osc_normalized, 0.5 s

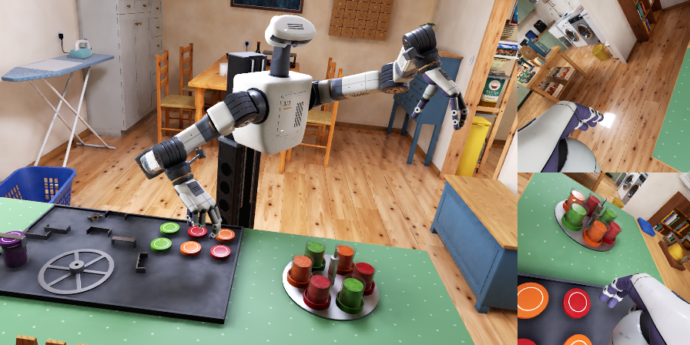R 252 -539 96, 1 1 -100, 99 12 1, 68, tips 15 5 124, 24 88 125, 6 88 126, -10 40 66, -22 39 60. L 629 -19 415, 0 0 -100, -100 0 0, 96, tips 15 12 123, 21 -106 124, 4 -106 125, -13 -107 122, -28 -104 102. Base. Camera 920 -1146 684, -57 71 -42, 75 65 9

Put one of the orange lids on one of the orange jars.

[-0.134, -0.080, -0.089, -0.002, 0.003, -0.018, -0.42, 0.000, 0.000, 0.000, 0.000, 0.000, 0.000, 0.000, 0.000, 0.000, 0.000, 0.000, 0.000, 0.000, 0.000, 0.000, 0.000, 0.000, 0.000, 0.000, 0.000, 0.000, -1.00, 0.000, 0.000, 0.000, 0.000, 0.000, 0.000, 0.000, 0.000, 0.000, 0.000, 0.000, 0.000, 0.000, 0.000, 0.000, 0.000, 0.000, 0.000]
